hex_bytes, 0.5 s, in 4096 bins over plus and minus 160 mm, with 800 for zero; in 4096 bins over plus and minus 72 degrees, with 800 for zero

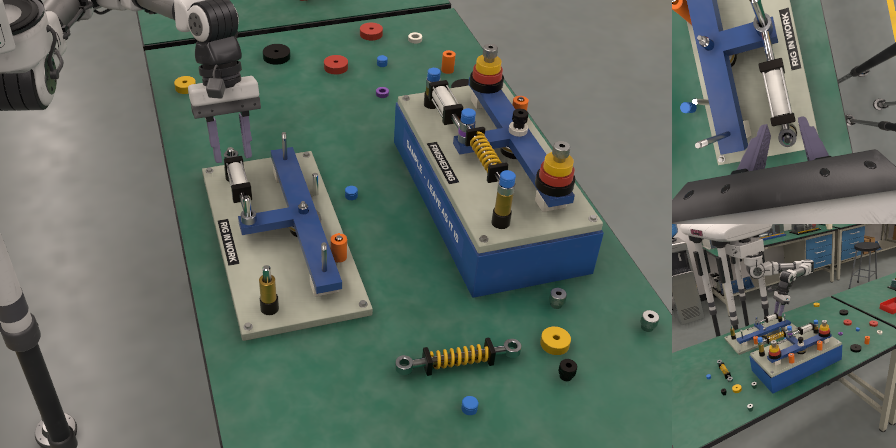R -181 956 1229, 9 94 -34, -97 0 -25, 40. Base. Camera 1837, 0 67 74, 100 1 0

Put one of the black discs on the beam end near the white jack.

267719602806752801417800800800
